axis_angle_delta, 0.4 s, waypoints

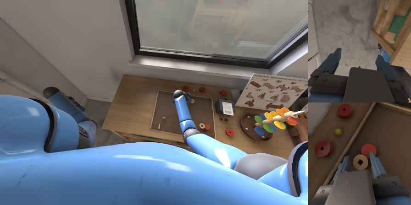R 613 -230 846, 39 -54 -74, -81 -58 0, 53. L 341 659 918, 0 0 -100, 0 -100 0, 94. Base. Camera 94 10 1650, 47 7 -88, 15 -99 0

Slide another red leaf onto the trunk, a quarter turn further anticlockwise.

right position: 0.0 0.0 -1.6; rotation: 0.14 -0.41 0.90 0.1
left position: 0.0 0.0 0.0
base: 0.0 0.0 0.0
